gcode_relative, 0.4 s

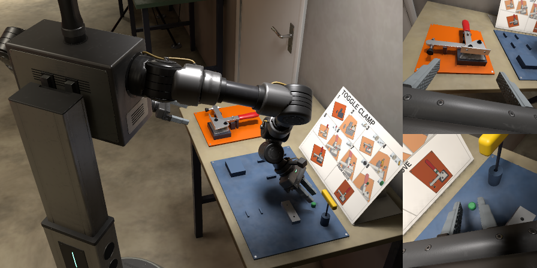R 283 -679 914, -2 -74 -67, -100 2 0, 29. L 490 -106 965, 43 -81 -40, -88 -47 0, 105. Camera -900 -823 2086, 71 33 -62, 41 -91 -2

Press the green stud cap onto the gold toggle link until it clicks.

T1 G91 G1 X-0.2 Y-0.6 Z-1.6 A-0.6 B-0.1 C-0.4 S29.1
T2 G91 G1 X0.1 Y0.1 Z0.0
